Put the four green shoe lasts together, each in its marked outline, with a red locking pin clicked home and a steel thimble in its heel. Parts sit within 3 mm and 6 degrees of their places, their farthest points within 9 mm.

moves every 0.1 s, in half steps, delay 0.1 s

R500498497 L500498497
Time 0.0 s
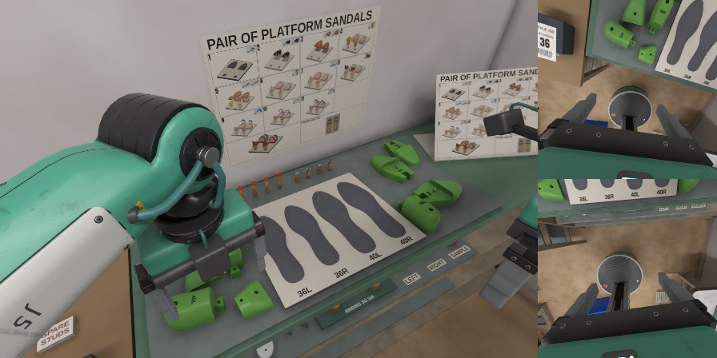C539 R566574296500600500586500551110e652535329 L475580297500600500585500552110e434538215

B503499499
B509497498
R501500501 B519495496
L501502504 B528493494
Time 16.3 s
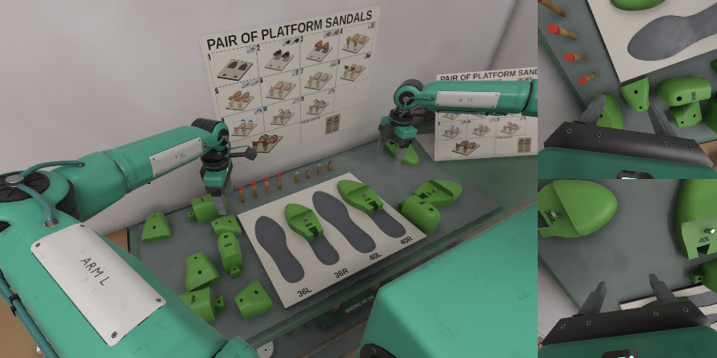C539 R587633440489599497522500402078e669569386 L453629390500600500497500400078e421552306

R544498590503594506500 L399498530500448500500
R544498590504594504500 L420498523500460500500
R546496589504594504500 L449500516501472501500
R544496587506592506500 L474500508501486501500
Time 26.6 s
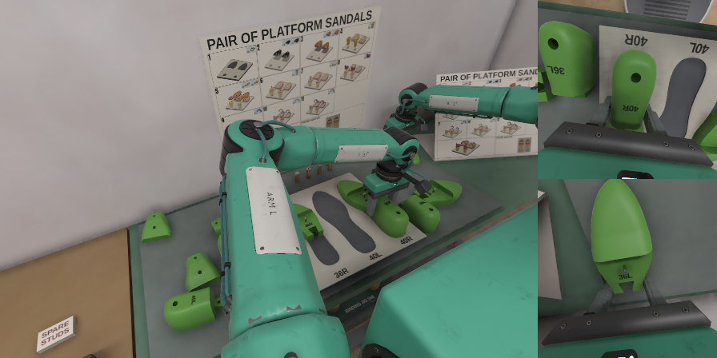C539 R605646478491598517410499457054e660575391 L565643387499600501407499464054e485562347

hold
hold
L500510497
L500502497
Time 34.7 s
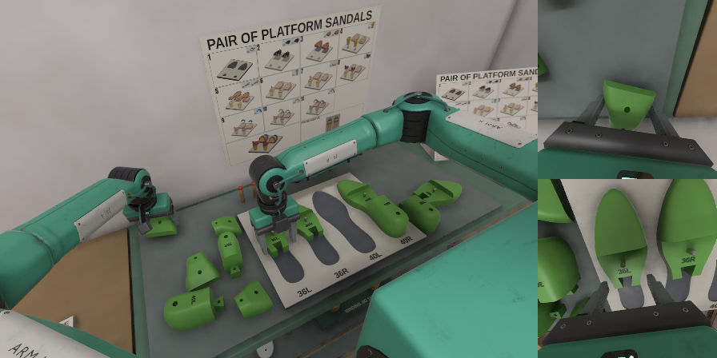C539 R494639360505599490591500540070e579574395 L409642385496597526401500486080e407564281

R580414529503530500500 L626422513500562500500e512474527
R598418536503538500500 L627446512500564500500e516480537
R607424540503544500500e618452517 L627468512500566500500e521490549
R611444541503544500500e623464507 L627486512500564500500e523502556
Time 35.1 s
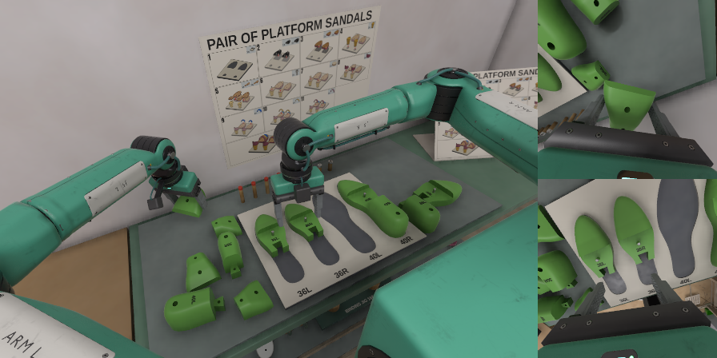C539 R510620366502600491598500519085e597563400 L435626388507597525405499532080e409558285

R612464540503544500500e624480500 L626494510500564500500e527504560
R615484540501546499500e626494493 L627498509500564500500e532506566
R614496541501546499500e625500486 L626498510500564500500e539508570
R614498541503544497500 L626498510499564499500e545510573
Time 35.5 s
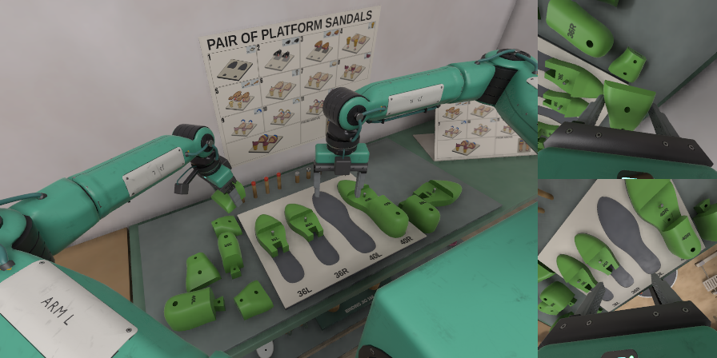C539 R534611375499600493599500485085e625557401 L462625390518597518432499573080e415558297

R612498540503544497500 L623498507500564500500
R612500540504544499500 L623496507500564500500
R609498540504544499500 L623498507500564500500
R609498540503544497500 L623498507500562500500
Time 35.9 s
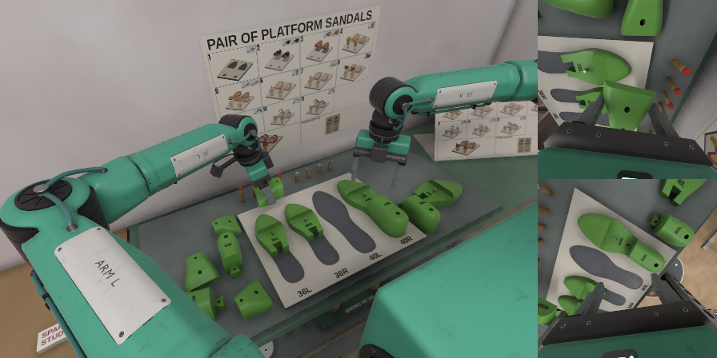C539 R559612385497600496588501453085e653559394 L490625393524597507475499597080e425560313

R609498540503544497500e599508442 L620498507500562500500
R611498538503544497500e594508436 L617496507500564500500
R608498538502544496500e585514436 L617496507501564499500
R601498537502540496500e568516441 L620498507501564499500
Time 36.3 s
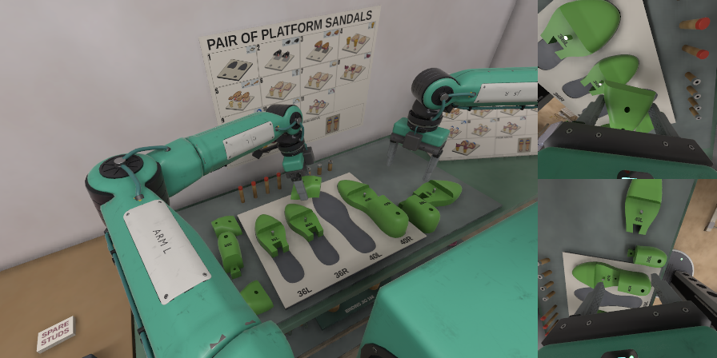C539 R583612394498600499567501426085e676561381 L517625395524597494523500597080e442562329

R588498532503536497500e558514445 L617498507500564500500
R563498520503526497500 L614498507500562500500
R538498511500516497500 L609498507500560500500
R515496505 L590496505501550499500
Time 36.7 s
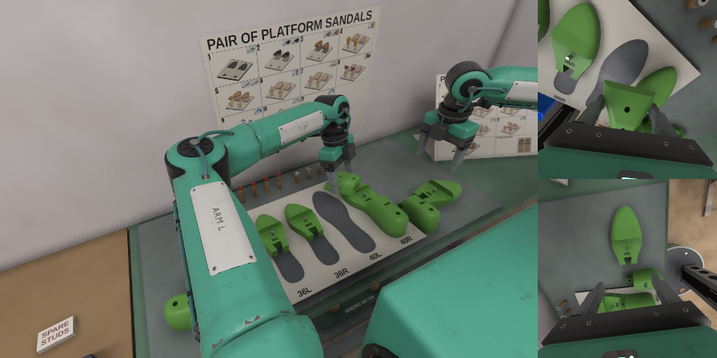C539 R603612401499600500545501411085e690564368 L543625398518597483567500575080e466565343

L566498503501536499500
L535498499501522499500
L513500499500510500500
R497498497 L501510499
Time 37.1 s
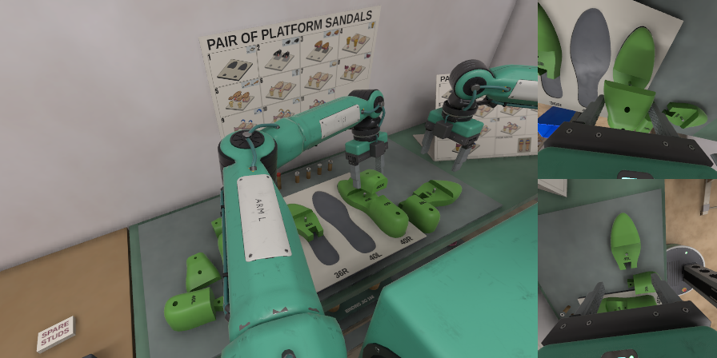C539 R605612402500600500542500409085e691564367 L559625400513597479586500552080e484566347

L500518497
L500510497
L500500497
hold
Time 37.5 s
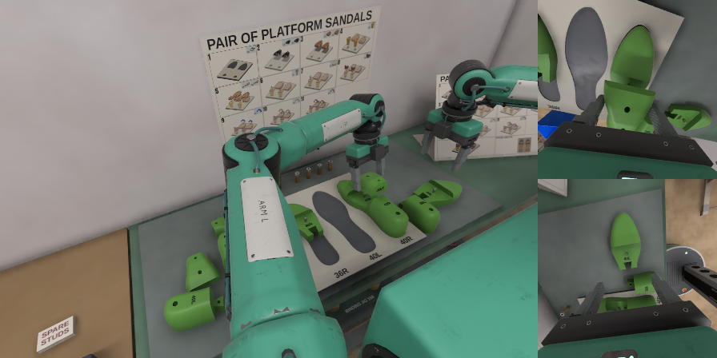C539 R605612402500600500542500409085e691564367 L559628400512597478586500551080e485568348

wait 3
R497498497 L497498497
R496498496 L493498496
hold
hold
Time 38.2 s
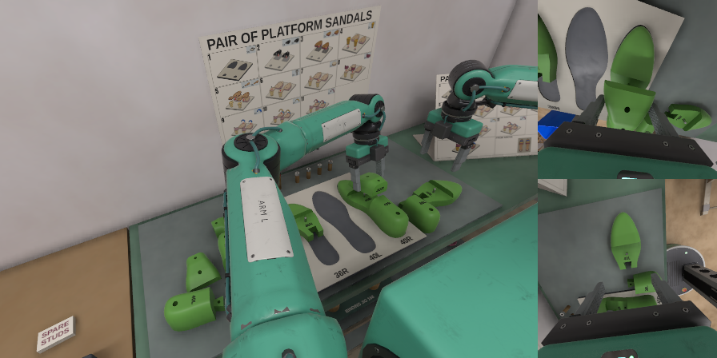C539 R604612402500600500542500409085e690564367 L559628400512597478586500551080e484568348

hold
L500502497500502500500
L500506497500504500500
L502512496500504500500
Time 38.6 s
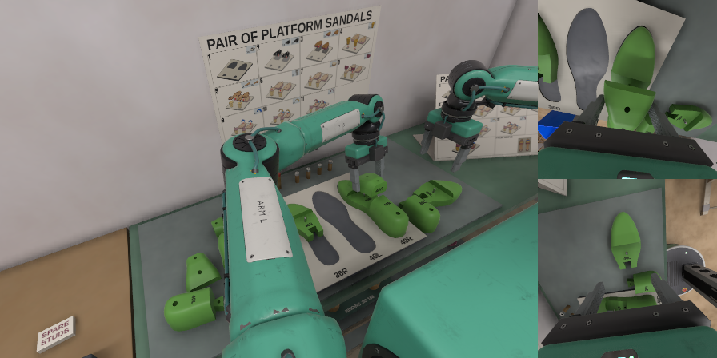C539 R604612402500600500542500409085e690564367 L558628400512597478586500550080e484568348

L502518496
L500522494
L500522494
L499518496
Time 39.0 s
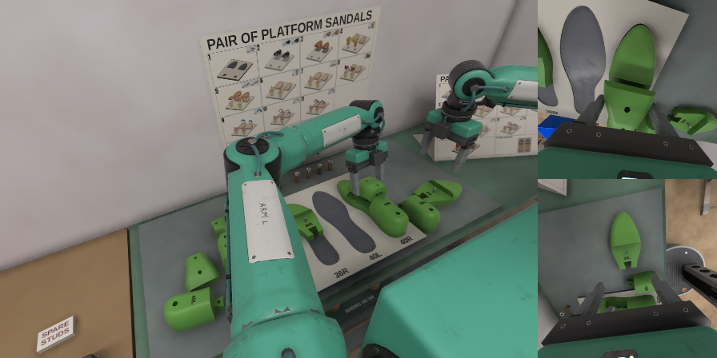C539 R604612402500600500542500409085e690564367 L559633399512597478587500549080e485571348

L500514497
L499510499
L499506499
L499502499
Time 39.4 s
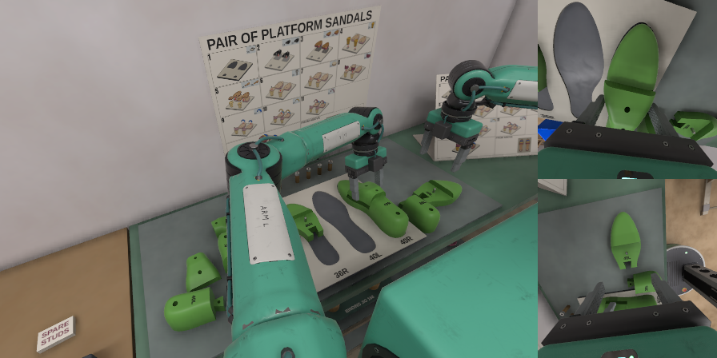C539 R604612402500600500542500409085e690564367 L559637399512597478587501549080e485573348

hold
hold
L499508496
L499516496
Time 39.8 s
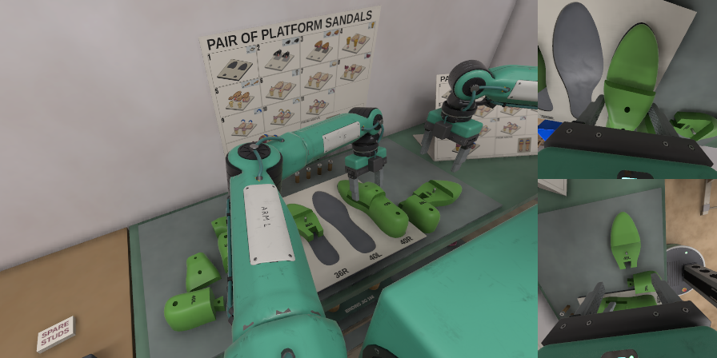C539 R604612402500600500542500409085e690564367 L559637399512597478587500549080e485573348

L499520496
L499520496
L499520496
L499520496
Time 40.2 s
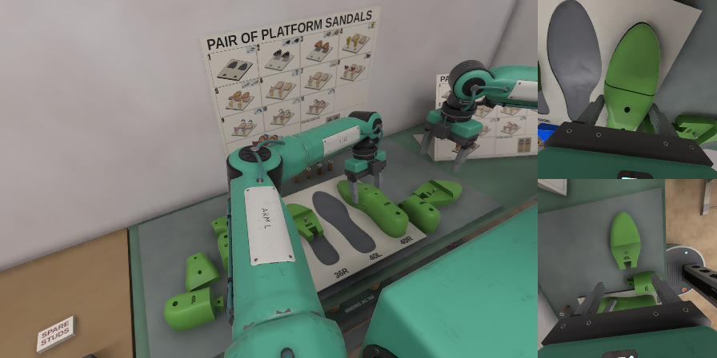C539 R604612402500600500542500409085e690564367 L559640399512597478587500549080e485574348

hold
R499498499 L499516496
L497508497
L497502497
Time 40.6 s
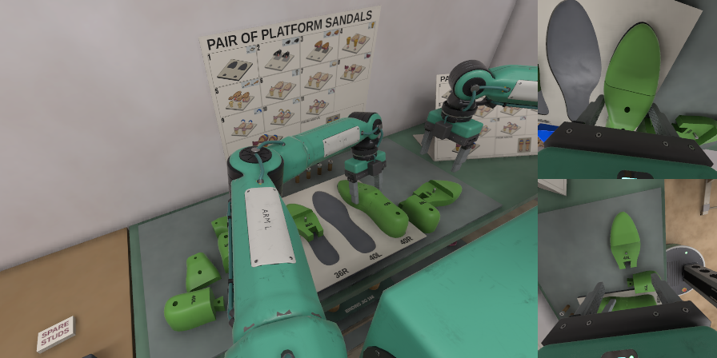C539 R604612402500600500542500409085e690564368 L559640399512597478587500549080e486575348

L497500497
hold
hold
L497500497500500500516
hold
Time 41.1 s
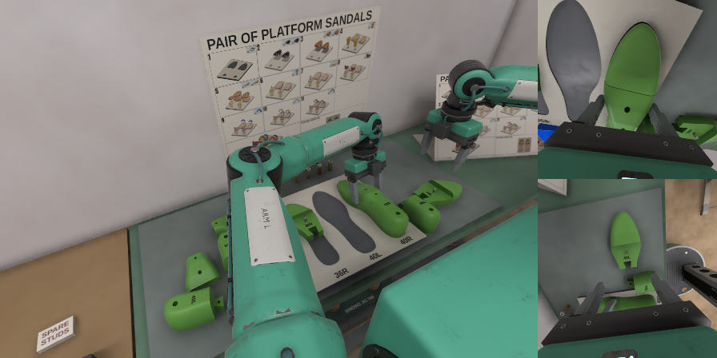C539 R604612402500600500542500409085e690564368 L559640399512597478587500549080e485575348

hold
hold
hold
hold
R496506496 L499490499
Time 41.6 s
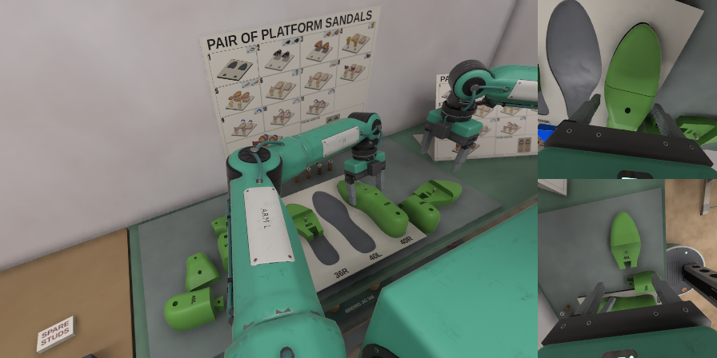C539 R604612402500600500542500409085e690564368 L559640399512597478587500549096e485575348

R492518494 L499476499e503486500
R490538493 L492456494e494470500
R490562493 L479434487501502501500
R492576494 L454434475504504502460
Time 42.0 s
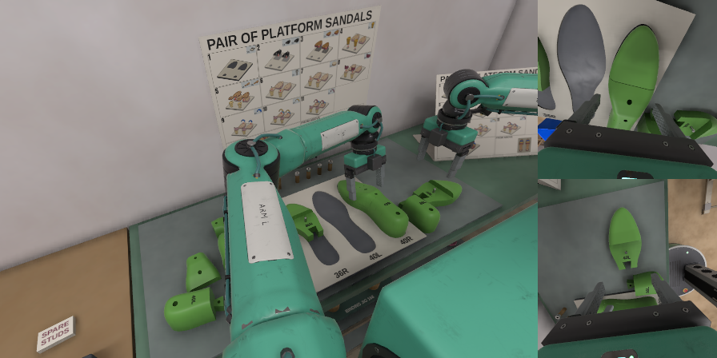C539 R603618401500600500542500409085e690565368 L558633399512597478587500549096e484571348

R494578494 L425450461504504502460
R497566494 L402472452506506503460
R499548496 L391488446507508504480
R500526497 L387498442507508504500
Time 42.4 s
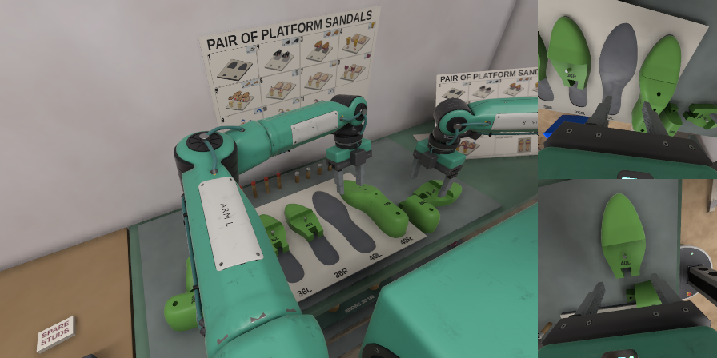C539 R602634401500600500542500409085e689569369 L540624390509598482589500545055e467563343

R499508499 L387500442507508504500
L385500443507508504500e400486435
L384500442507508504500
L385500443506506503500
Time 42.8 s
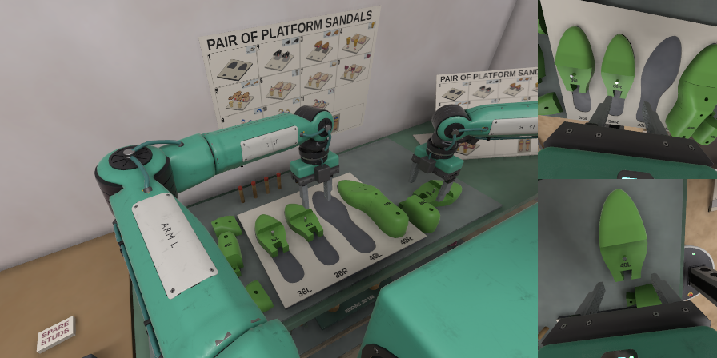C539 R602637401500600500542500409085e689570369 L516624378505599488592500540055e443560330

L385500443506506503500
L385500443508508503500
L387500442508508503500e423498402
L387500442507508504500e432494396
